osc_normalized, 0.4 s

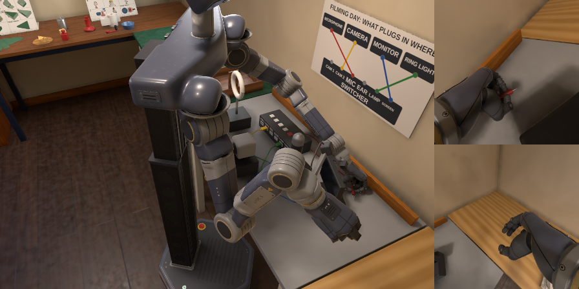R 443 -330 362, 24 35 -90, 82 -57 0, 29, tips 15 25 124, 23 69 126, 6 69 125, -10 40 66, -21 39 60. L 615 102 4, 2 -29 -96, -100 -5 0, 0, tips 18 -35 106, 19 -56 108, 7 -44 65, -10 -41 57, -22 -41 52. Base. Camera 249 -813 1011, -16 73 -67, 98 21 -1

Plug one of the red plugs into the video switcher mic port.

[0.000, 0.000, 0.000, 0.000, 0.000, 0.000, 0.39, 0.000, 0.000, 0.000, 0.000, 0.000, 0.000, 0.000, 0.000, 0.000, 0.000, 0.000, 0.000, 0.000, 0.000, 0.000, -0.005, -0.002, 0.054, 0.000, 0.000, 0.000, 1.00, 0.000, 0.000, 0.000, 0.000, 0.000, 0.000, 0.000, 0.000, 0.000, 0.001, -0.006, -0.009, 0.000, 0.000, 0.000, 0.000, 0.000, 0.000]
